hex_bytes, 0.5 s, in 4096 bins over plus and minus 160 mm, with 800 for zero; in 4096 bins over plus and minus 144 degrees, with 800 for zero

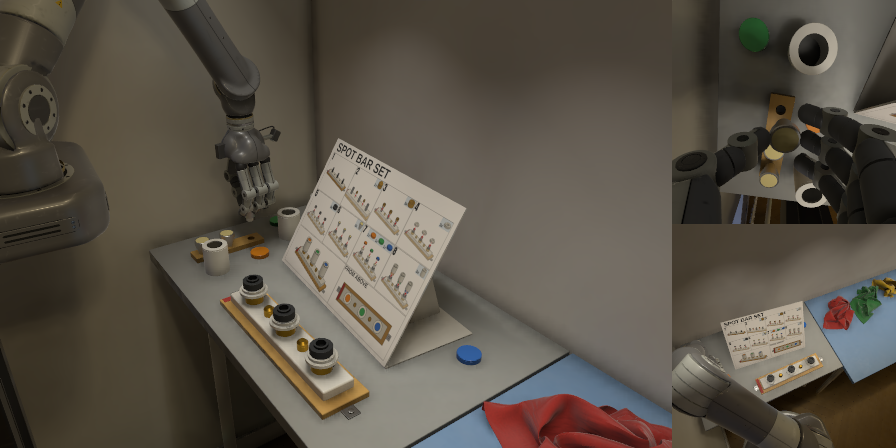R -212 552 1236, 1 100 1, 65 0 -76, 29, tips 0 -26 175, 30 23 177, 0 27 178, -30 23 177. Camera 664, -1 45 90, 100 2 0

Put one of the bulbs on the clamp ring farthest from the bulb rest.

644CA85ED800800800E7A80080580D800800800800800800800800800
